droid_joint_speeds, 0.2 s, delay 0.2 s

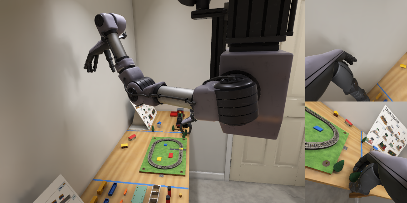R joints -7 51 65 77 -34 -32, 371 -659 889, 0 0 -100, 100 -5 0, 34, tips 15 22 124, 23 71 125, 5 71 125, -11 40 66, -27 38 60. L joints 80 -22 71 162 115 -172, 623 -33 1485, 0 0 -100, -100 0 0, 96, tips 15 12 123, 26 -105 124, 5 -106 125, -16 -106 122, -40 -102 103. Torso joints 790. Base. Camera 44 719 1606, 38 -87 -30, -92 -39 -5

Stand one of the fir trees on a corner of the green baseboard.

[0.02, -0.02, -0.02, 0.00, 0.00, -0.02, 0.80, 0.000, 0.035, 0.000, -0.005, -0.037, 0.000, 0.000, -0.032, 0.000, 0.000, 0.000, 0.000, 0.000, 0.000, 0.000, 0.00, 0.00, 0.00, 0.00, 0.00, 0.00, 0.00, 0.000, 0.000, 0.000, 0.000, 0.000, 0.000, 0.000, 0.000, 0.000, 0.000, 0.000, 0.000, 0.000, 0.000, 0.000, 0.000, 0.000, 0.000, 0.00]
